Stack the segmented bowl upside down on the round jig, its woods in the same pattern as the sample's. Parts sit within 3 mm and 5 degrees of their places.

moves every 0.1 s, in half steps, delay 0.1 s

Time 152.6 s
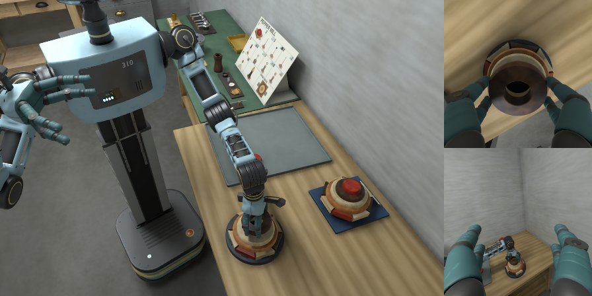C546 R424594368599507487486512402112t519434631i519566631m481566631r481434631e347663371 L521717378512599496471500404085t519550631i519449632m481449631r481550631e493672453

Lt499482500i501529499m501530498r501470498
Li501528499m501530498r501471498
Lt499483501i501528500m501529499r501471499
Li501527500m501529499r501472499
Li501527500m501528499r501472499
Lt500482500i501529499m501531498r501470498
Lt500480500i501531499m501533498r501468498
Li501531498m501533498r501468498
Lt499481500i501530499m501531498r501469498
Lt499482500i501529499m501531498r501470498
L498506501499502498500i501528499m501530498r501471498
L497516502498502497500t499483501i501528499m501529499r501471499
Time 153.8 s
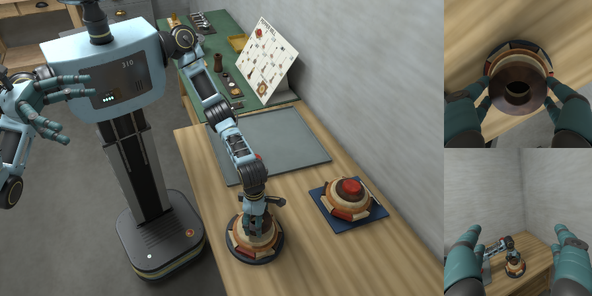C546 R424594368599507487486512402112t519434631i519566631m481566631r481434631e347663371 L522717378512599496471500404085t519550631i519449632m481449631r481550631e493672453

L497522502i501527500m501529499r501472499
L498522501i501527500m501528499r501472499
L499518503t500482500i501528499m501530498r501471498
L499512503t500481500i501530499m501532498r501469498
L497506502i501531498m501532498r501468498
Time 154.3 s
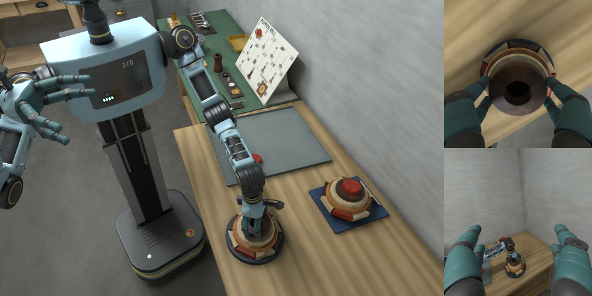C546 R424594368599507487486512402112t519434631i519566631m481566631r481434631e347663371 L522722378513599495470499405085t519550631i519449632m481449631r481550631e492673454

L493502504i501530499m501531498r501469498
L497506502503500512500t499482500i501529499m501530498r501471498
L503510501507500524500i501528499m501529499r501471499
L507508500508500526500t499483501i501527499m501529499r501472499
L506506501t499486501i501522500m501523500r501478500
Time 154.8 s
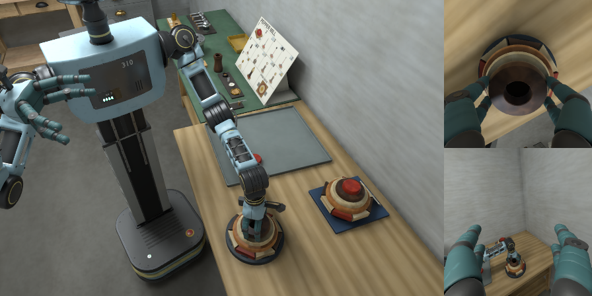C546 R424594368599507487486512402112t519434631i519566631m481566631r481434631e347663371 L521723378505600498470499405085t519550631i519449632m481449631r481550632e492672452

Lt500495501i500508501m500509501r500492501
Lt500501500i500499500m500499500r500501500
Lt500503500i500497500m500497500r500503500
L499498503t500504500i500495500m500496500r500504500
Lt500507500i500493500m500493500r500507500
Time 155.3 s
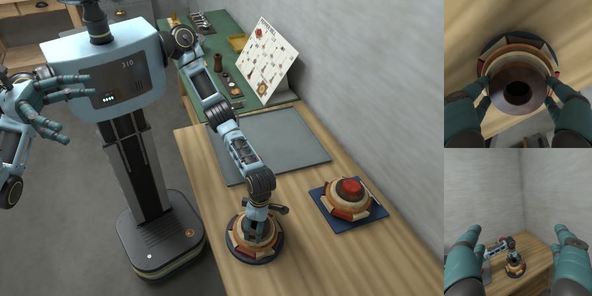C546 R424594368599507487486511402112t519434631i519566631m481566631r481434631e347663371 L522724378500600499470499405092t519554631i519446632m481446631r481553631e493670450

Li500495500m500495500
Lt500503500
hold
hold
L499490503
L499480503
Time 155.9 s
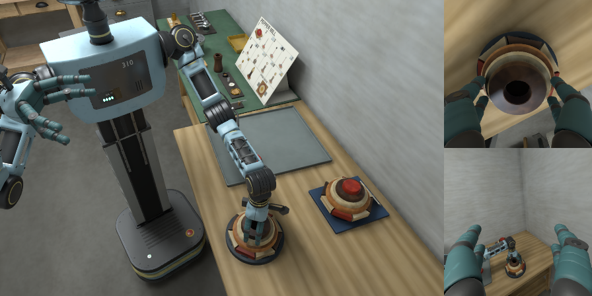C546 R424594368599507487486512402112t519434631i519566631m481566631r481434631e347663371 L522724378500600499470499405102t519559631i519441632m481441631r481559631e493670450

L499466503
L501458509499500498500t500495500i500504500m500506500r500495500
L505464533497504492500t500489500i500510500m500512500r500489500
L508474567494508484500t500489500i500510500m500511500r500489500
L511484606492514477500t500490499i500510499m500511499r500489499
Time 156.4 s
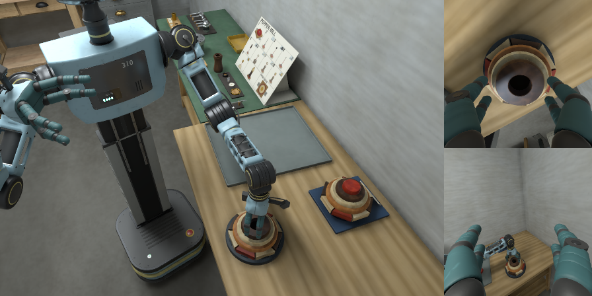C546 R424594367599507487486512402112t519434631i519566631m481566631r481434631e347663371 L522717381504600497468499405085t519550632i519448632m481450631r481551631e494673455

L514490637489516473500t500496500i500509500m500504500r500496500e514562651
L515494656491518472500t500496500i500503500m500505500r500496500e515550673
L514496661491518472500t500497500i500504500r500496500
L512500663489518473500t500491500i500511500m500513500r500487500
L512502663489516473500t500499500i500502500m500501500r500498500
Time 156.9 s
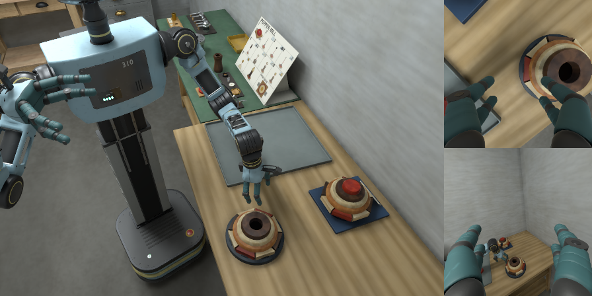C546 R424594368599507487486511402112t519434631i519566631m481566631r481434631e347663371 L526716411523597488457499410067t519541631i519458632m481459631r481542631e495683489

L512508663488516474500
L514516661488516474500
L513526660488518474500r500502500
L511536654488518474500e426412677
L510542638488516474500e418412644
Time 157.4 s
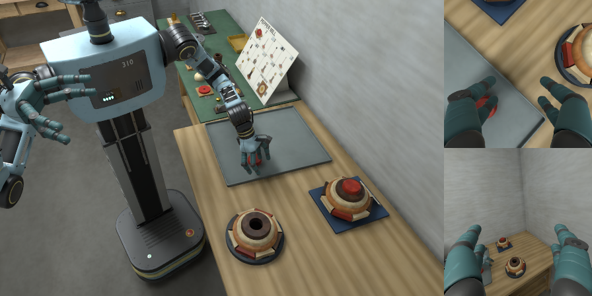C546 R424594368599507487486511402112t519434631i519566631m481566631r481434631e347663371 L529720443537589475446498416069t519542631i519457632m481458631r481542631e486673530

L508544617487514477500
L506540588491512482500
L502532561493510486500
L502520535
L499512517
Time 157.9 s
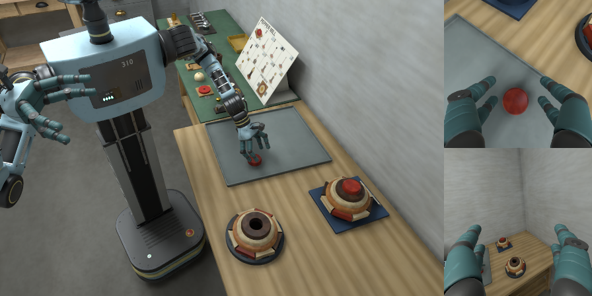C546 R424594368599507487486511402112t519434631i519566631m481566631r481434631e347663371 L530727460545582465439499420069t519542631i519457632m481458631r481542631e474662545

hold
hold
hold
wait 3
L499500498
hold
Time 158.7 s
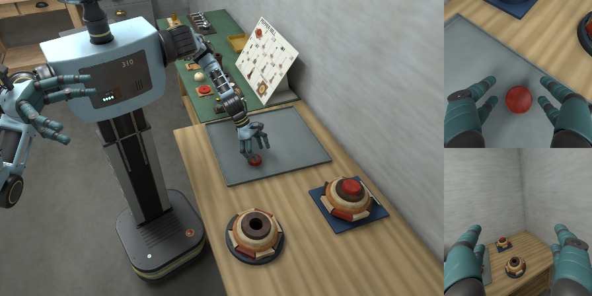C546 R424594368599507487486511402112t519434631i519566631m481566631r481434631e347663371 L530728461546582465439500421069t519542631i519457632m481458631r481542631e472661546

hold
hold
hold
L497518499
L496534498
L496544498500498500500
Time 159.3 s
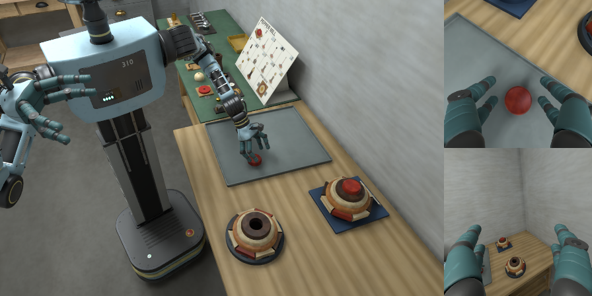C546 R424594368599507487486511402112t519434631i519566631m481566631r481434631e347663371 L530729460545582465439500421069t519542631i519457632m481458631r481542631e472662545

L497542499e497518488
L498534501
L498524501
hold
hold
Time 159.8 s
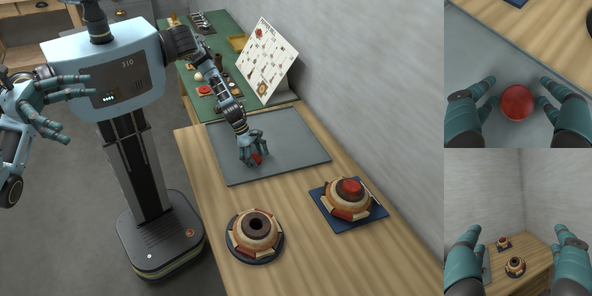C546 R424594368599507487486511402112t519434631i519566631m481566631r481434631e347663371 L530737460546582465440500420069t519542631i519457632m481458631r481542631e471666543

hold
Lt500495500i500504500m500505500r500495500
L498500501
Lt500495500m500505500
Lt500497500i500504500m500504500r500496500
L498500501t500499500i500501500m500502500r500498500
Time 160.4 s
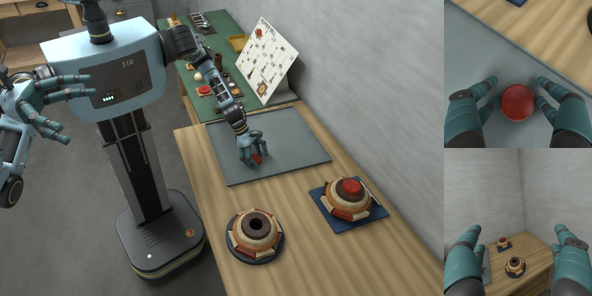C546 R424594368599507487486511402112t519434631i519566631m481566631r481434631e347663371 L530737460546582465440500420059t519537631i519461632m481462631r481538631e471666543

Lt500492499i500512499m500512499r500488499
Lt500484497i500523495m500524495r500476495
Lt500501500i500501500m500501500r500499500
hold
hold
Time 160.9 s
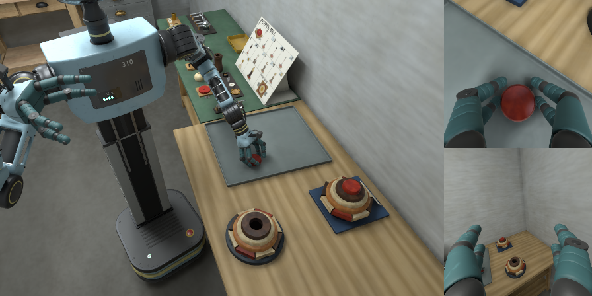C546 R424594368599507487486511402112t519434631i519566631m481566631r481434631e347663371 L530737460546582465440500420041t519530630i519473630m481464631r481536631e471666543

hold
hold
hold
L499494503r500498500
L499484503m500502500
L498472501r500497499
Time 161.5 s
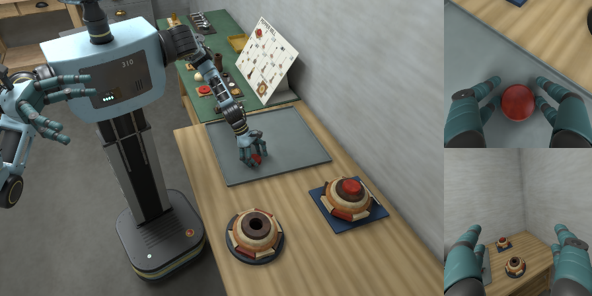C546 R424594368599507487486511402112t519434631i519566631m481566631r481434631e347663371 L530736460546582465440500420054t519536631i519465631m481463631r481537631e471665543

L498462501
L498464501m500503499
L498470501
Lr500497500
L501490502m500503500
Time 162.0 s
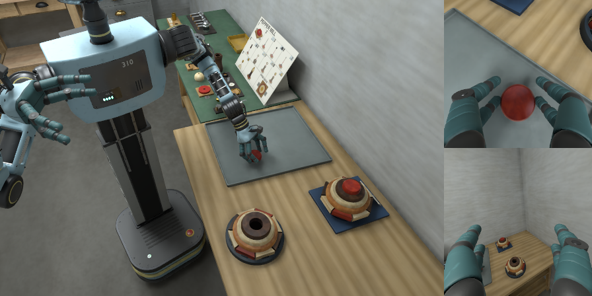C546 R424594368599507487486511402112t519434631i519566631m481566631r481434631e347663371 L530730460546582465440500420054t519536631i519465631m481464631r481536631e471663544

L500496500
Lm500504500r500496500
hold
Lm500504500
L499490498r500496500
L497472492e511492502
L498448479499500498500e517492501
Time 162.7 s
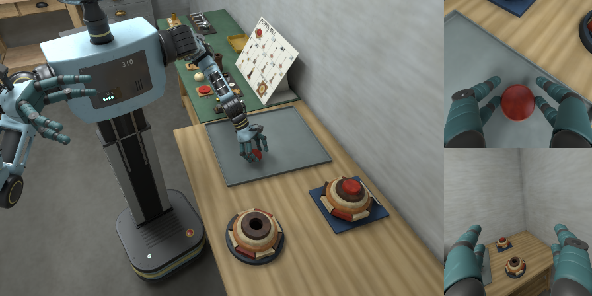C546 R424594368599507487486511402112t519434631i519566631m481566631r481434631e347663371 L530730460546582465440500420054t519536631i519465631m481464631r481536631e471663544

L497422463m500505500r500495500e526498495
L496404440498500497500e539514479
L493396413498500497500e558534457
L489410387497500495500e577552427
L488436364496502493500e585568393
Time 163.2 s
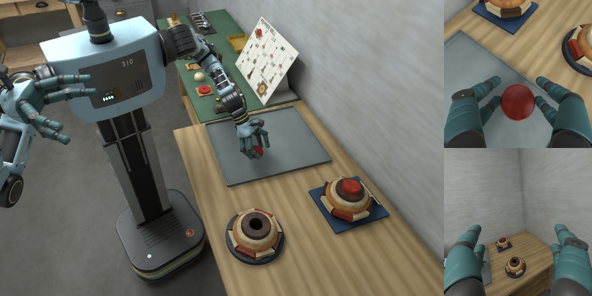C546 R424594368599507487486511402112t519434631i519566631m481566631r481434631e347663371 L529715451547581465440500420054t519536631i519465631m481464631r481536631e477664542

L487464347494502494500m500505500e577576367
L487482340494502494500e558576349
L487492336494500494500e537568339
L486498334494502494500e517554335
L483504334494502494500m500506500r500494500e504540336
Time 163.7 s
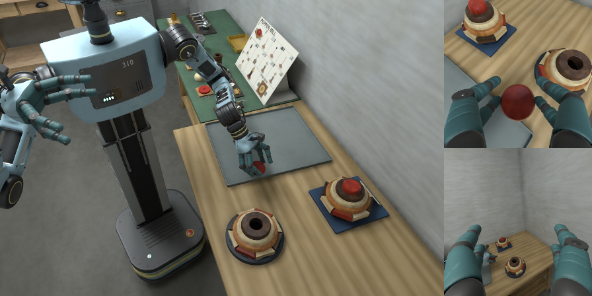C546 R424594368599508486486512402112t519434631i519566631m481566631r481434631e347663371 L528707421550578463440500420054t519536631i519465631m481464631r481536631e492679515

L483508334494502494500e494526340
L483512341494502494500m500506499r500494499e488514352
L483514360494502494500e485502373
L485516387494504494500
L489516418
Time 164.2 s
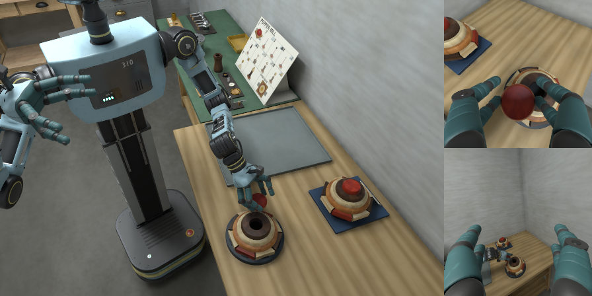C546 R424594367599507486486512402112t519434631i519566631m481566631r481434631e347663371 L526708387554575461440501420054t519536631i519465631m481464631r481536631e491685483

L493512450
L495508474497502499500
hold
hold
hold
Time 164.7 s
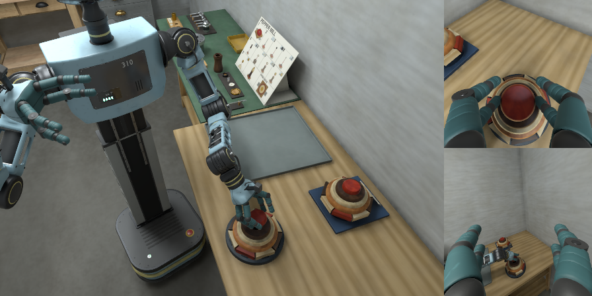C546 R424594368599507487486511402112t519434631i519566631m481566631r481434631e347663371 L524710376554573459439500420054t519536631i519465631m481464631r481536631e489684474

Lm500506499r500493499
hold
hold
hold
L501498504r500494500
Lm500507500
hold
hold
Lm500507499
Lr500493499
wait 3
L499512503
L499526503r500492499
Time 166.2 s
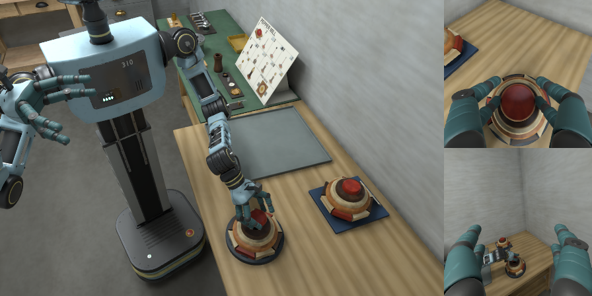C546 R424594368599507487486512402112t519434631i519566631m481566631r481434631e347663371 L524710376554573458439500421054t519536631i519465631m481464631r481536631e489684474

L499530503
L499526503
L499518503
L499512503
L496506505
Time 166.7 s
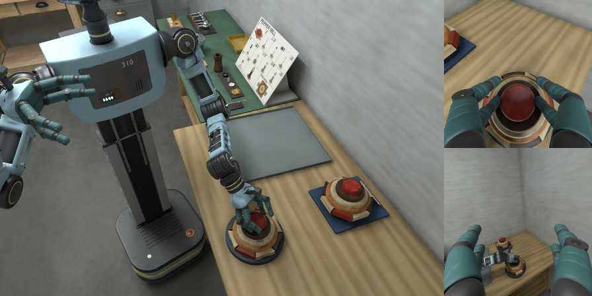C546 R424594368599507487486512402112t519434631i519566631m481566631r481434631e347663371 L524716376554573459439500421054t519536631i519465631m481464631r481536631e488685475

L494504506501500502500
L499506503509500513500m500508500
L504510499516500523500
L507508496514500522500
L505506497t500506500i500493500m500501500r500498500
